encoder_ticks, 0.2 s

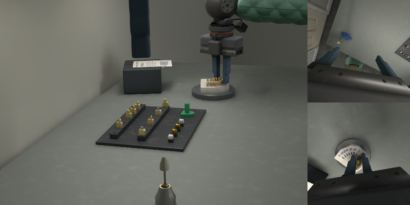R joints -16 77 21 110 79 -98 -38, 568 -686 48, -1 -1 -100, -80 61 0, 18. L joints 108 33 -90 97 -74 97 -115, 773 71 318, 0 0 -100, 0 -100 0, 110. Torso joints 606. Base. Camera 762 698 437, 0 -95 -31, -100 1 -4
1862,2924,2285,3296,2947,933,1616,18,3273,2425,1020,3152,1202,3153,737,110,606,0,0,2048

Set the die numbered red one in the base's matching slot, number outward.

1864,2926,2291,3298,2950,926,1617,28,3273,2426,1020,3153,1202,3153,737,110,606,0,0,2048
